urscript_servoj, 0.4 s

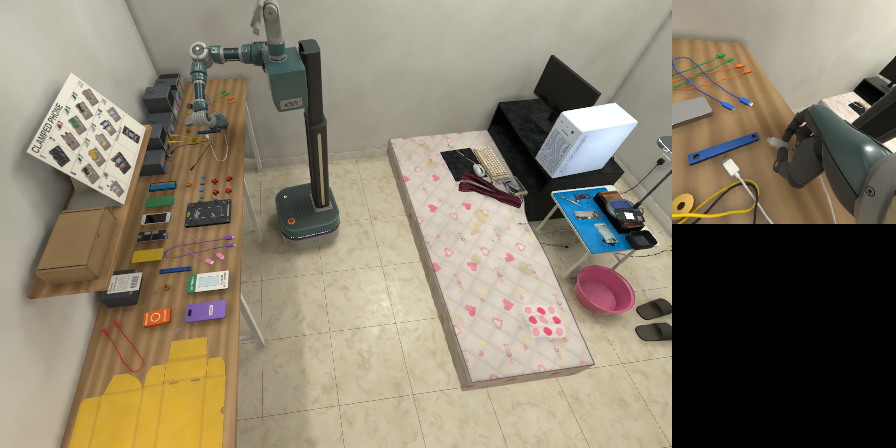R joints 92 18 -120 99 -77 104 50, 408 -118 72, 16 -33 -93, -81 -58 7, 3, tips 18 34 106, 19 58 108, 6 46 62, -10 43 55, -22 42 50. Torso joints 698. Base. Camera 209 1564 1305, -15 -58 -80, -96 26 -1
servoj([1.6042, 0.3089, -2.0948, 1.7269, -1.3481, 1.8083, 0.8782])
rq_move(248)
set_thumb([0.018, 0.034, 0.106])
set_index([0.019, 0.058, 0.108])
set_middle([0.006, 0.046, 0.062])
set_ring([-0.010, 0.043, 0.055])
set_little([-0.022, 0.042, 0.050])
set_torso([0.698])
set_base([0.000, 0.000, 0.0000])

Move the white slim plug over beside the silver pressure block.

servoj([1.7575, 0.1929, -2.0926, 1.9232, -1.4919, 1.8212, 0.5820])
rq_move(255)
set_thumb([0.019, 0.042, 0.102])
set_index([0.020, 0.049, 0.103])
set_middle([0.007, 0.045, 0.062])
set_little([-0.022, 0.042, 0.051])
set_torso([0.701])
set_base([0.000, 0.000, 0.0001])
